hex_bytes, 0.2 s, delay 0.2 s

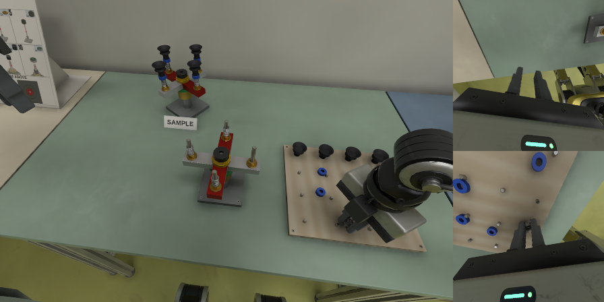R 245 414 150, 0 100 0, 39 0 -92, 12. L -313 192 253, 0 100 0, 87 0 -48, 25. Base. Camera 1244, 0 78 63, 100 0 0

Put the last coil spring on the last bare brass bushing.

72E7146A5800800800FF0800800800800800800C6A800800800
